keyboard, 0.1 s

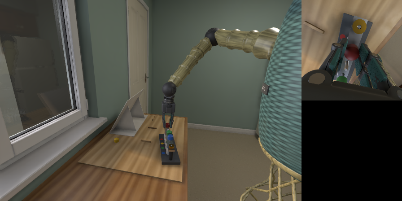R 113 420 887, 0 100 0, 100 0 0, 29. Base. Camera 563, 0 28 96, 100 -1 0

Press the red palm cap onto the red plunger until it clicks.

> a1 r4 x10
